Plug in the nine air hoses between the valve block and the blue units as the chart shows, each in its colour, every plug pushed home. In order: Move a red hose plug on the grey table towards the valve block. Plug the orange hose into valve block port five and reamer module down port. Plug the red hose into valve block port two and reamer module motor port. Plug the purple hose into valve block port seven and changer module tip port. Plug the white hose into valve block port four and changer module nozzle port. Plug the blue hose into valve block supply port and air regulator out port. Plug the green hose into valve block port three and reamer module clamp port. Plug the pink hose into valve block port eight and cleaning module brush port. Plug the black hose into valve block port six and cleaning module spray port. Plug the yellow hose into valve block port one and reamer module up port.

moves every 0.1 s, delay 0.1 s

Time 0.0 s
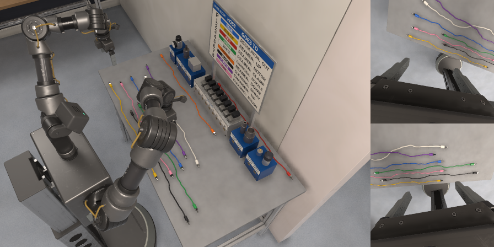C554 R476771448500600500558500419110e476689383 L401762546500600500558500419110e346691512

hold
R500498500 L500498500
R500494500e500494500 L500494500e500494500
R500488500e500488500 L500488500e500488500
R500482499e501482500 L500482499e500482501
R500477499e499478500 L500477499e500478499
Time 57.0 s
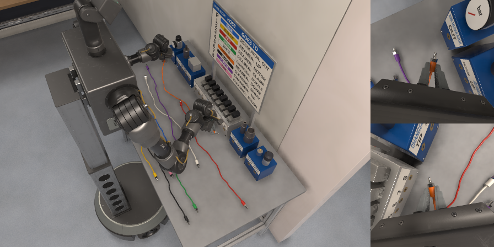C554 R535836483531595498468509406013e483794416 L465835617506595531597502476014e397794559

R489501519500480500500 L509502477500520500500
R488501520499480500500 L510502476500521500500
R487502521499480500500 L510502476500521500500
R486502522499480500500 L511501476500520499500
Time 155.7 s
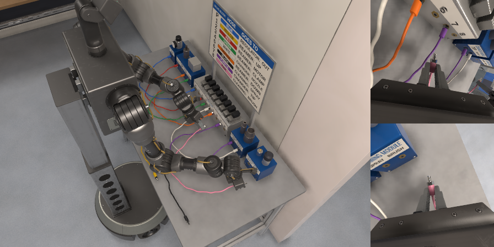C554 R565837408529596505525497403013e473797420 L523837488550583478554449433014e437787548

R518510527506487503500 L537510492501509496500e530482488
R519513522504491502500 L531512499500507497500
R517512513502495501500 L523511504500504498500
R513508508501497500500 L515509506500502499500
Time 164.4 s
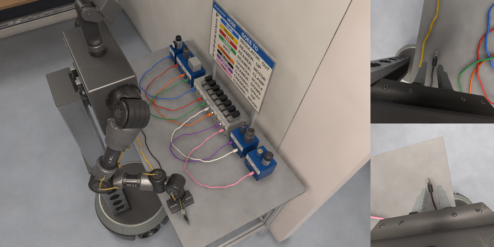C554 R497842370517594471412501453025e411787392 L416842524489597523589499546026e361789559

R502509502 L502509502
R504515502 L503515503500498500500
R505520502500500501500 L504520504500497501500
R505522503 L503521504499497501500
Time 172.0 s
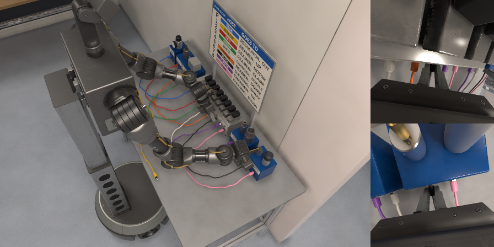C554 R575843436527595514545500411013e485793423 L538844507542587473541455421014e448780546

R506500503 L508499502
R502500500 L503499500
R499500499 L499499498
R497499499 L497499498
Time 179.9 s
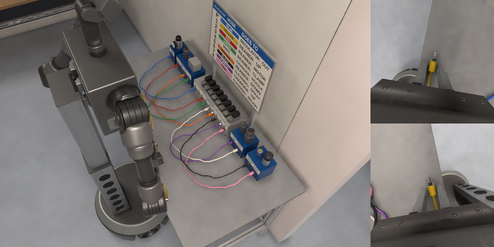C554 R459854427512597477410500455025e467785365 L379854582485594530589500546026e327773527

hold
hold
hold
L501501501
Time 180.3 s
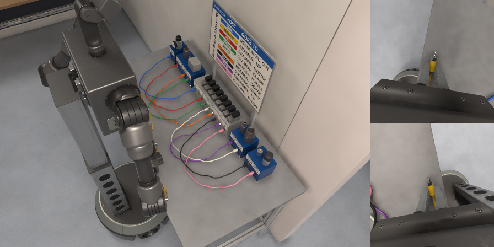C554 R459854427511597477411500455013e467785365 L378854582484594530589500546014e327773527

hold
hold
R502492502 L503493502
R505483505 L506485503
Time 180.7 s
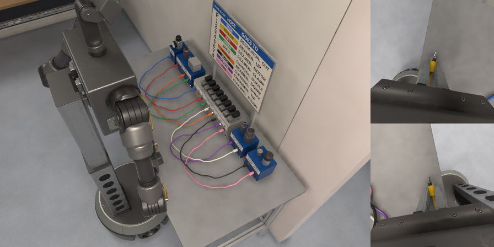C554 R459854427511597477411500455013e467785365 L379854582485594530589500546014e327773527

R512474511501498499500 L513476505500502500500
R519472518502495497500 L520473508500505500500
R529475526504490494500 L528475511500510501500
R537480533505486492500 L534481514500515501500
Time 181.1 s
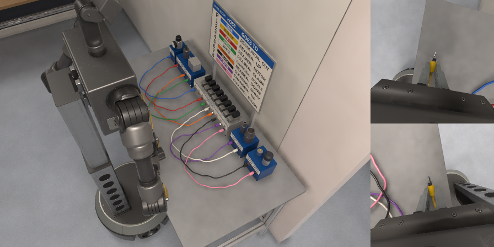C554 R464844433515597480413503451013e470786368 L385845584487594530591499542014e338781516

R539486539507484492500 L537486517500518501500
R536490543507483493500 L538490516500519500500
R532494545508483493500 L538492514500519500500
R528496548508482493500 L540495512500519500500
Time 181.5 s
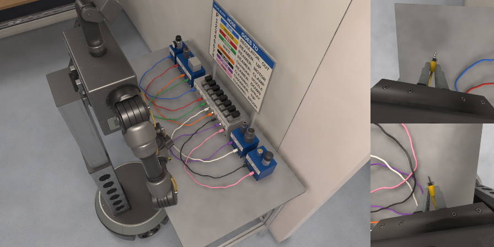C554 R480839449528596494427517434013e480788377 L400839591494594533598500518014e352790517

R525498551508482494500 L541497510500519500500
R522499554508482496500 L542498511501519500500
R519499555507482497500 L543500509500519499500
R516499555507481497500 L542499508500519499500
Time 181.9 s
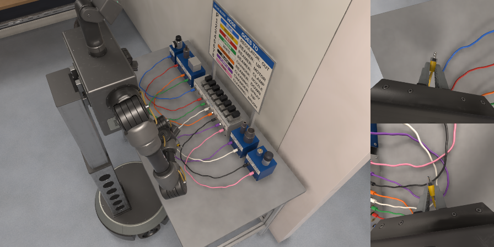C554 R489838470535593512447530420013e487789389 L417838595503594533600500491014e363795523

R514498555507481497500 L542499505500519499500
R513499555506480498500 L542498504500519500500
R511499557505480499500 L543499504500519500500
R508499558504480499500e492508538 L542499503500519500500
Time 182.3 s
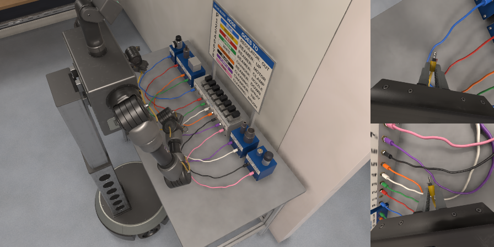C554 R495838492533590529472538412013e487792402 L434838597512594531593500464014e378799525

R506498558504480499500e498504543 L542499502500519500500
R506498557503480499500e500501545 L542499501500519500500
R505499557502480500500e500498547 L544499500500519500500
R504499556501480499500 L543498499500519500500
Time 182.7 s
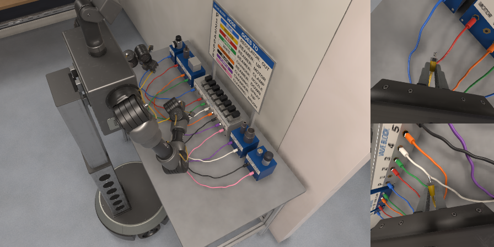C554 R497837513525588540495542409013e487793416 L449838598519594527582500443014e388800529

R502499556501480499500 L542499499500519500500
R502500555500480499500 L541501499500519500500
R506503550500481499500 L538504502500517500500
R511506544500483499500 L534507504500516499500
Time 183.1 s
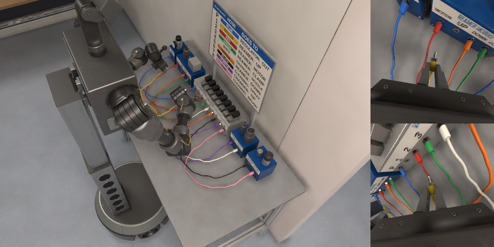C554 R499837539513588546524543413013e491786441 L468838598526594521562500421014e403799536

R516510531500486500500 L527510506500513499500
R518512521500489500500e516480526 L522511507500510500500
R517511512500494500500 L516510506500506500500e505497522
R513508507500497499500 L512507505500503500500
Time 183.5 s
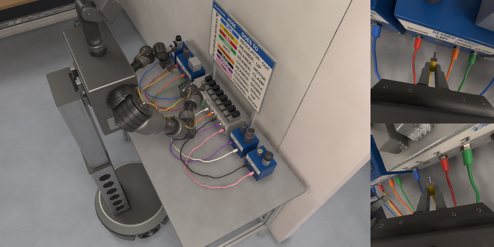C554 R505842551505588548540542419013e497778453 L479842601529594516548500412014e408797544

R507505502 L505504503
R502502500
hold
hold
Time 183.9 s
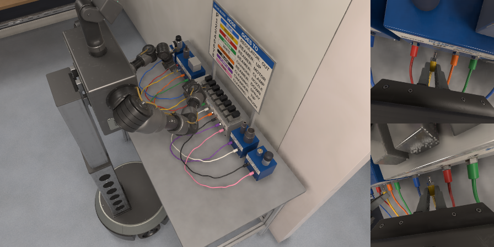C554 R507843552505588548541542419013e498778454 L481844602529594515546500411014e408797547

hold
R502500501 L502500501
R504500502 L503500501
R505500502 L505499501
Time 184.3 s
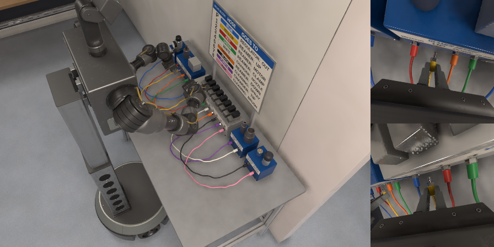C554 R508843552505588548541542419013e498777454 L482844602529594515546500411014e408797547

R505500503 L505499501
R505500503 L506499502
R505500503 L505500503
R505500502 L505500503
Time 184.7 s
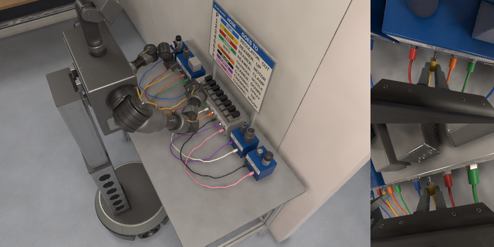C554 R510844554505588548541542419013e498776456 L484844603529594515547500412014e409796549

R506500502 L505499503
R506500503 L507499503
R507499503 L508499503
R508500503 L509499503
